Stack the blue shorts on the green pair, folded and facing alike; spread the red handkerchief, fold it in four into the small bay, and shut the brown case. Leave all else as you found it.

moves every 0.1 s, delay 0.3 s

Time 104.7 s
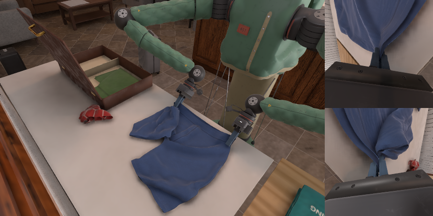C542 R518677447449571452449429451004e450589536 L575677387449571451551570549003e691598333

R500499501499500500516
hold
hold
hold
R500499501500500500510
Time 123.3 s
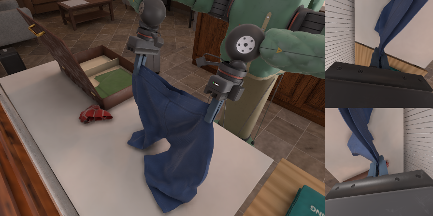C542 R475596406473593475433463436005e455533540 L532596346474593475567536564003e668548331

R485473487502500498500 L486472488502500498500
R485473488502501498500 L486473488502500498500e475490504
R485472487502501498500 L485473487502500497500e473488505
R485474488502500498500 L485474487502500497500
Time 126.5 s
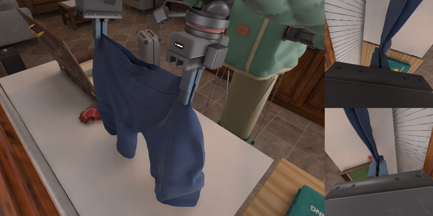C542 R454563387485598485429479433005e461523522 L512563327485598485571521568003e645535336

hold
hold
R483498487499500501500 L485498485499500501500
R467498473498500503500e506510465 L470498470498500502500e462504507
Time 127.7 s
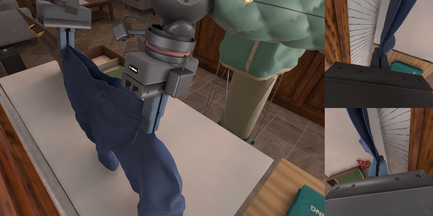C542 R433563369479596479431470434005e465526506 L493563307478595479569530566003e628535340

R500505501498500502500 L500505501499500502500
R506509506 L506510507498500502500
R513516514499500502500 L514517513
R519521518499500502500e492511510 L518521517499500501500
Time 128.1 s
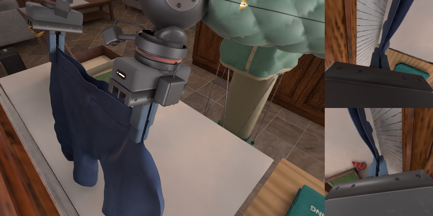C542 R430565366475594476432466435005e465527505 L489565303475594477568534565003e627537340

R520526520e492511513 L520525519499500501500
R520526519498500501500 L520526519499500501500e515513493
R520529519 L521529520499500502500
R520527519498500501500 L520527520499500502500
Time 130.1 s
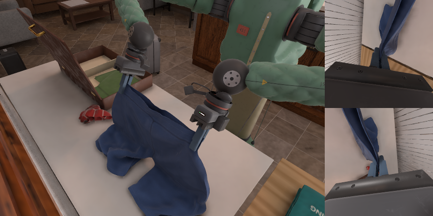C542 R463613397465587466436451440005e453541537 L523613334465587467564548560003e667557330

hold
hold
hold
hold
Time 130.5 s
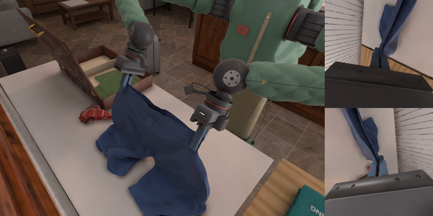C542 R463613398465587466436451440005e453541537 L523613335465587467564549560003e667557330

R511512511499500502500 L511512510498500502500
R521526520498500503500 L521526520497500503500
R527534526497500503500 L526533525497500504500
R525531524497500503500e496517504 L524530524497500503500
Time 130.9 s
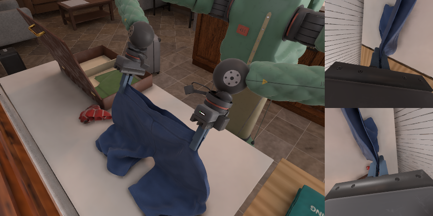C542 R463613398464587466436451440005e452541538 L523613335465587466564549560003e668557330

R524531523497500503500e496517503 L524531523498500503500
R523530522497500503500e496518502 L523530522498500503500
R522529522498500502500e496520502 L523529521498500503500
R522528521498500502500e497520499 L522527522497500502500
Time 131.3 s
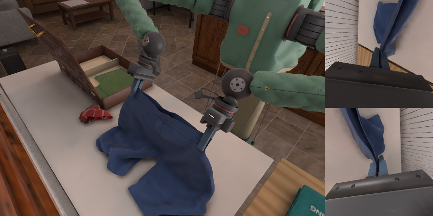C542 R473627407460584463439446442005e451548542 L533626344461584462561554558003e676565329

R521527521498500502500e497519500 L521527521497500502500
R522527521498500503500e497520498 L521526521498500502500
R521527521498500503500e497522498 L521527520498500503500
R521527520498500502500e498522496 L521526520498500503500
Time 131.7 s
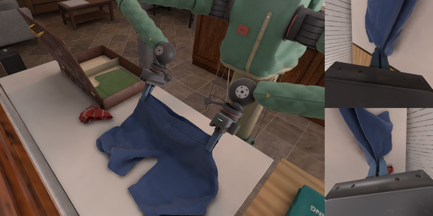C542 R483641417457581460441441445005e449555544 L544640354457581459559559555003e682572329

R521527520498500502500e498521496 L521526520497500503500
R520525519497500502500 L520525520
R520525520498500503500 L520525520498500502500e503516501
R520523519498500503500 L520523519498500502500
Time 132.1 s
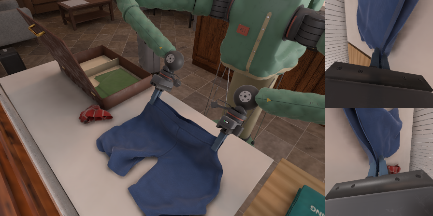C542 R491651424455578457443438446005e448563544 L551651361455578457557562554003e686579330

R519521518498500502500 L519521518498500502500
R518521518498500502500 L518520518498500502500
R518519518498500502500e500519496 L518519517498500502500e501511501
R517517517e501517495 L517517517498500502500e502515502
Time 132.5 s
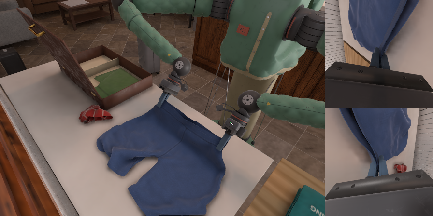C542 R499661432452575455445434448005e448572543 L559661369453576455555565552003e689585331

R516516516499500501500e501517495 L516515516498500502500e503515502
R516515515498500501500e501517496 L516515516
R515512514498500502500 L515512514499500501500
R514511514 L514511514499500501500
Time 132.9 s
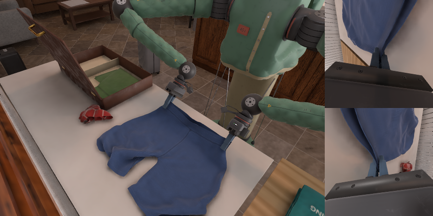C542 R506669439450573453447432450005e448580541 L566669376451573453553568550003e691591332

R513510513 L513510513499500501500
R512509513499500501500 L512508513499500501500
R508505508 L508504509499500501500
R503501504
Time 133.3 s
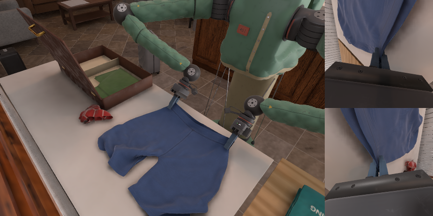C542 R512675444449571452448430451005e449586540 L572675381449572452552570549003e693596333

hold
hold
R500499501
hold
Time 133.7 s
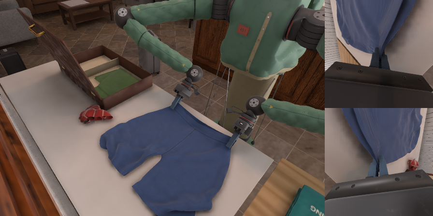C542 R515677447448570451449429452005e449589540 L575677384449571451551571549003e694598333

R500499501 L500499501
R500500501
L499499501
hold
R500499501 L500499501
hold
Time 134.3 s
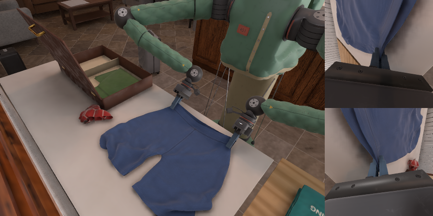C542 R515677447448570451449429452005e449589540 L575677384449571451551571549003e693598333

R500499501500500500514
R500499502
R500498502500499500523
hold
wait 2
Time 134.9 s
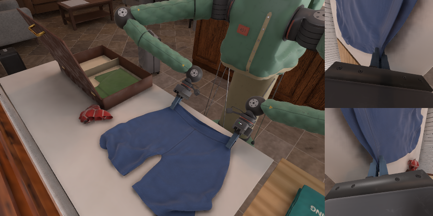C542 R515677447448571451449429451017e449589540 L575677383449571451551571549003e693598333

R504499504501500498500
R509498510504500495500e499493502
R514495514508500492500
R517492517511500489500
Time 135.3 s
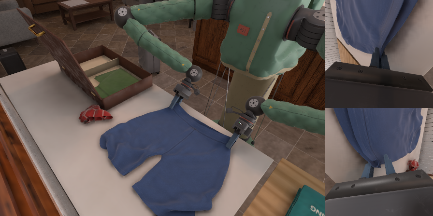C542 R515677447450571451448430451028e449589541 L575677383449571451551571549003e693598333

R515486513511501488500
R510477508510502488500
R506468502508503489500e498469506
R504460499506505489500e499466506 Le497499499
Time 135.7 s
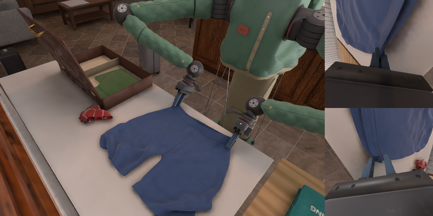C542 R521674453460584462439445442028e448583542 L575677383449571451551571549003e693598333

R505460495505506490500
R505468492503507492500
R504473484502508493505
R502478475501508494500
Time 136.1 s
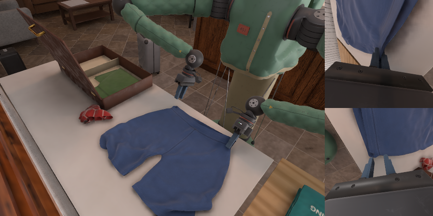C542 R523660452471592473429461442028e448571544 L575677384449571451551571549003e693598333

R502479464500509494510
R501481456499510494500e505492465
R500482451498511494515e506494463
R500483448498511495500e506496462
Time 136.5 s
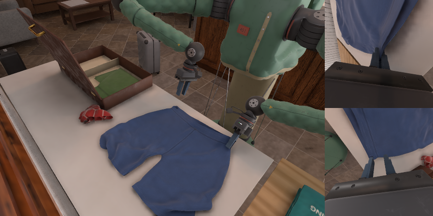C542 R524650442477595478419469451028e449566537 L575677384449571451551571549003e693598333

R500485448498510495504e508500461
R499487447498510495500e508502462
R499489447497510496503e509504462
R500492445497511496500e511506459
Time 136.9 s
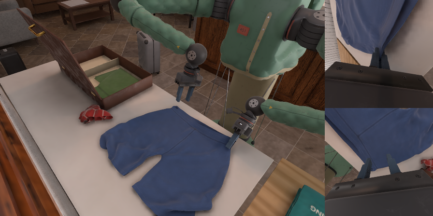C542 R525644420482596479410475464047e452563521 L575677383449571451551571549003e693598333

R500494447497510496500e512507461
R500496448497510496500
R500499451497510497500
R501502451497510497500
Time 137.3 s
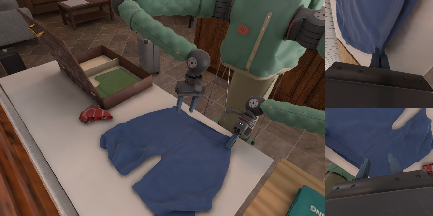C542 R525641397485597479404480479050e456564506 L575677383449571451551571549003e693598333

R501503452497510497500
R501504453497510497500e518512463
R501507453497510497500e520513462
R501508453497509497500e520516464
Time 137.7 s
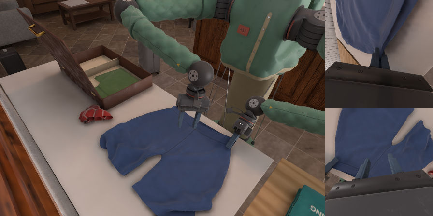C542 R525641376486597478401485494050e462568491 L575677383449571451551571549003e693598333

R501510452497509497500e522519463
R501512453497510497500e524519464
R501515452497510497500e527522462
R501515451497509497500e530522461
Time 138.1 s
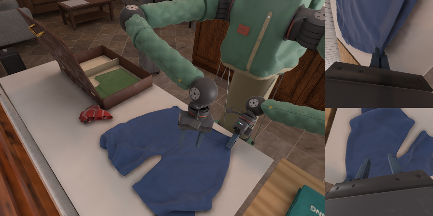C542 R526645355488597477401490508050e470572477 L575677383449571451551571549003e693597333

R502519451497509497500e533525461
R501520451497509497500e535524463
R501524453497509497500e538526462
R501525452497509497500
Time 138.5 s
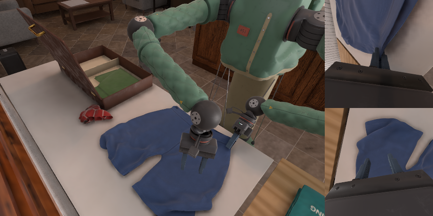C542 R526652334490597476403495522050e481580462 L575677383449571451551571549003e692597333

R501520463498507498500
R501510482
hold
hold
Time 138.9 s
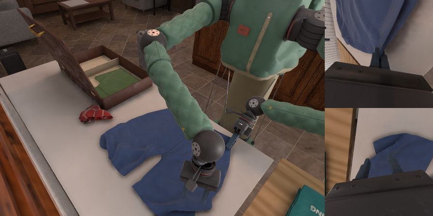C542 R527662315491596475406500534050e495588449 L575677383449571451551571549003e692598333

hold
hold
hold
hold
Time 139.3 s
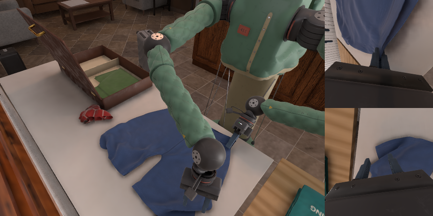C542 R527663314491596474406500534050e496589449 L575677384449571451551571549003e692598333

R501498501
hold
hold
hold
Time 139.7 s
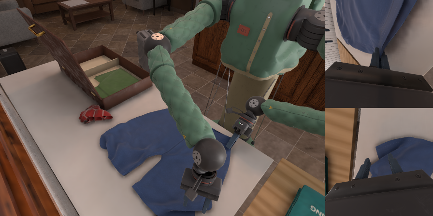C542 R527663314491596474406500534050e496589448 L575677383449571451551571549003e692598333

R495509497504497499504
R491519492508494498506
R491525490509493497500
R494522492507493498500
R496519496504496499500
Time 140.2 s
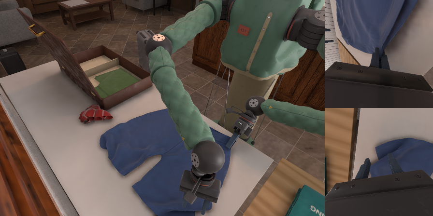C542 R525668311494598481404500529056e501592446 L575677383449571451551571549003e692598333

R498516500
R500514502500499500500e517511491
R500513502
R500511501
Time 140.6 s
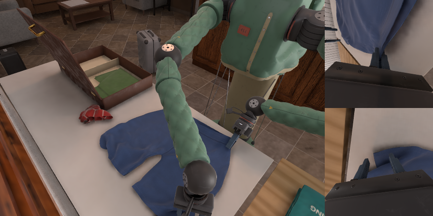C542 R524676309497599487403500524056e508598441 L575677383449571451551571549003e692598333

R500510501
R500504501
R500500502
hold
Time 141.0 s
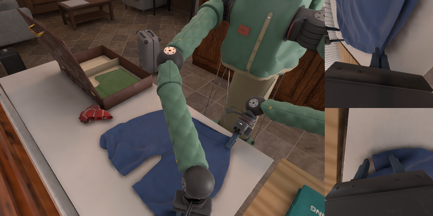C542 R524682309497599486403500524056e510600440 L575677383449571451551571549003e692598333

hold
R501500502500500500487
hold
hold
hold
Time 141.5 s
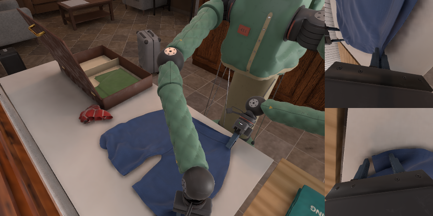C542 R524682309496599486403499524056e510600440 L575677383449571451551571549003e692598333

R501500502500500499490
R501500502500500499490
R501500502500500499497
hold
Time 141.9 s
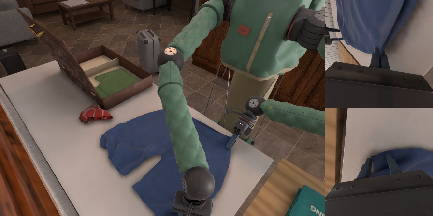C542 R523682309496599487403499523033e510600440 L575677383449571451551571549003e692598333

hold
hold
R501500502499501500490
hold
hold
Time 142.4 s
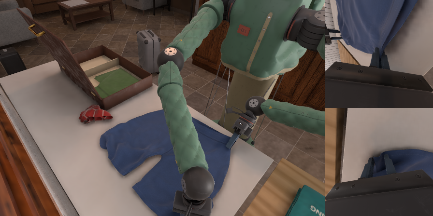C542 R523682309496599487403500523030e510600440 L575677383449571451551571549003e692598333

hold
R501500502500500499490
hold
hold
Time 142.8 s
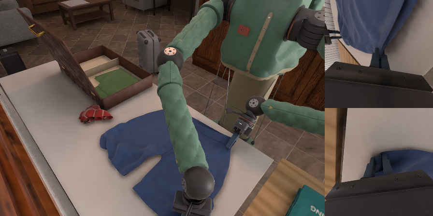C542 R523682309496599486403499524020e510600441 L575677383449571451551571549003e692598333

R501500502500500500497
R501500502500500500497
hold
hold
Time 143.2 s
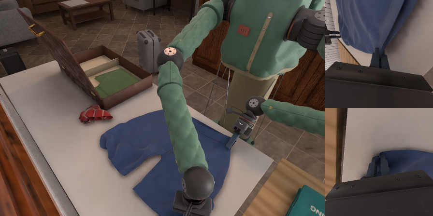C542 R524682309496599486403500524008e510600441 L575677383449571451551571549003e692598333

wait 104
R494486499500503499500 L500491502497505495500
R488472496500506499500 L499483503495511491500
R484463496500508499495 L497478505494513489500
R485463499500508499500e509485491 L497478506494513488500e490475494
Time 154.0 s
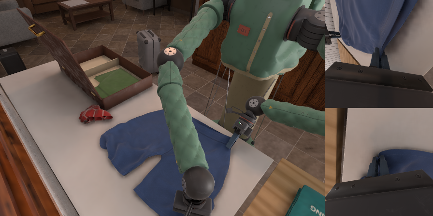C542 R523681309497599487403500526007e510600440 L575676383449571452554570547003e692597333

R486465503501508499500 L496479507494513488500
R488467505500508498500 L495480507495514488500
R487469509500509498500 L494480509495514488500
R485469511500509499500 L492480510495514488500
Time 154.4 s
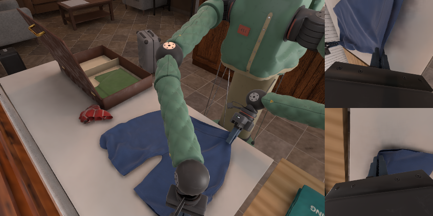C542 R516665308497599488407501538003e508592440 L573667385453576455574561527003e688587331

R485471514501508499500 L491481512496514489500
R483471515501509499500e494489504 L489481513496515489500
R483474517501509499500e493489504 L489482514495515489500
R481474519500509499500e489490507 L488483515495516489500e472475499
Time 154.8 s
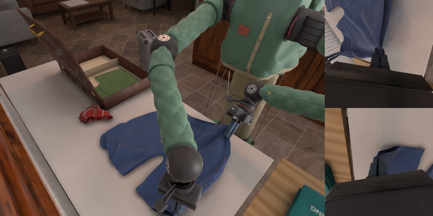C542 R510654311497599489412503548003e501586444 L570660388457581459586550509003e680578329

R482478520500508499500e489494509 L488486516496515490500e472477501
R481480522501508499500e489495510 L487487516495515491500e472479501
R481483522501508499500e489497510 L486489516495515491500e472482501
R480483523500508499500e488498512 L486489517496516491500e473482503
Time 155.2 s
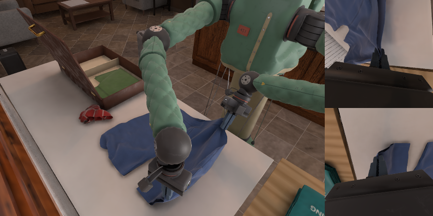C542 R503645318497599489419504558003e493580451 L565654394461584463592536486003e668568329

R479483526500508499500e486498515 L484489519496516492500e469480505
R477484528501509498500e485498516 L483490520495515492500e466481505
R476485528501509499500 L483490520495515492500
R475486528501508499500 L483491521496516492500
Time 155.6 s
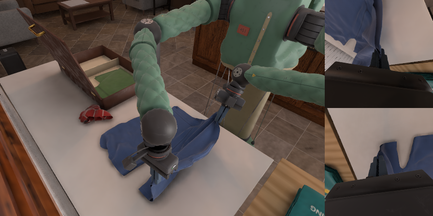C542 R494639327497600491426504567003e484577459 L559650400464587466590524464003e655560330

R475488529501507499500 L482492521496516493500
R474489530501506499500e485499519 L482493521495516493500
R475492529500504499500e486499519 L482495521495516493500
R476494529500503500500 L483496521494516494500
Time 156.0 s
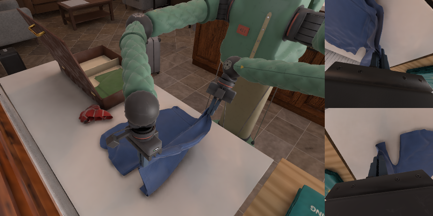C542 R484633338498600492435505575003e475574470 L551647408466588468582511443003e640552333

R476497528501502500500 L483498521494516494500
R475500529 L483500521494516494500
R475502529 L482502521493517495500
R474504530501500500500e490506518 L482503521493516496500
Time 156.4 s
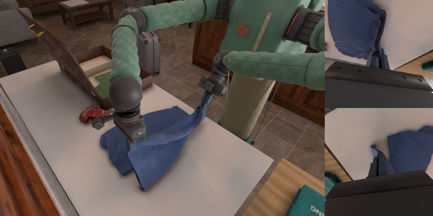C542 R472632351498600493438504579003e468573481 L543646417467589468565497424003e625546338

R474506530e490504518 L482504522493516496500
R475507529501500500500 L482505521492516496500e465494520
R476509528 L483507521492516496500
R476508527501500500500 L484505520492516496500
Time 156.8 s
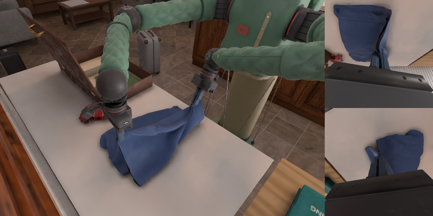C542 R461634363498600494438503579003e461573492 L535648425465588467545485412003e610543345

R477511526 L485508519491516496500
R480511524501500499500 L486508517491516496500
R481511522 L488508516491515496500
R483512520501500500500 L488509514491515496500
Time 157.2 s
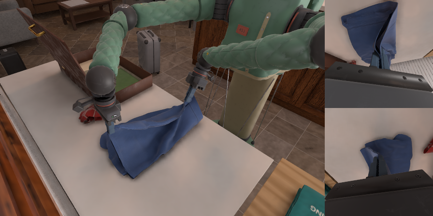C542 R451638373499600495438503578003e457576502 L528651432463586465525473407003e595540355

R484515520e498510508 L488510514490515496500
R485517519e498509506 L490512514490515497500
R484519518501501500500 L490514513489515497500
R486522516 L491516512489515497500
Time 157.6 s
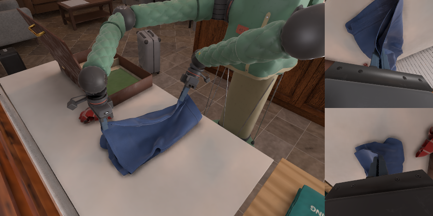C542 R443645381499600496438502578003e454579510 L523656439460583462503459409003e583537365

R487521514501500500500 L491514510488514497500
R489524514 L493516510488514497500
R492525512 L495517508488514496500
R494523509501500501500 L497517506489514495500
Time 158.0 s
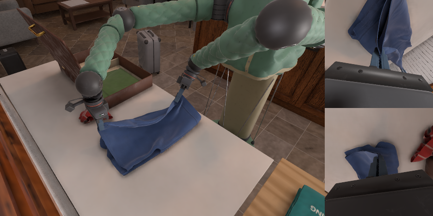C542 R436654388500600498438502579003e453583515 L518662443455579457482446418003e571538376

R495524506e504515493 L497516505488514495500
R496526505501500500500e504514491 L498517504488514495500e483515516
R497526505 L499518503488513495500e488527506
R499526503501501500500 L500519502489512495500e493530497
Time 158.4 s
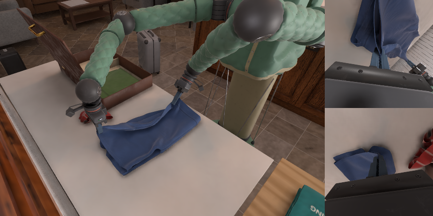C542 R433665392499600499438501578003e453588517 L515670446451574454463435434003e562538387

R501516501 L500511501493508496500e496521499
L501502500497503499500e499509498
hold
R501497501
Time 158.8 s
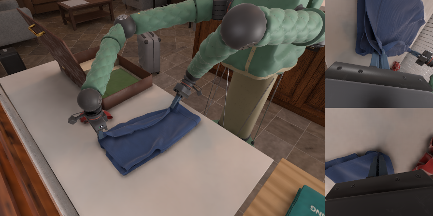C542 R432676394500600500438500579003e454592516 L514677447449571451449429451003e558547389

hold
hold
L501500499
R501498499 L502500499
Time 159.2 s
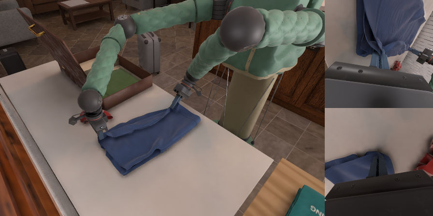C542 R432675394500600500439500579003e454592516 L515677447448570451449429452003e558547389

hold
hold
R502498500
hold
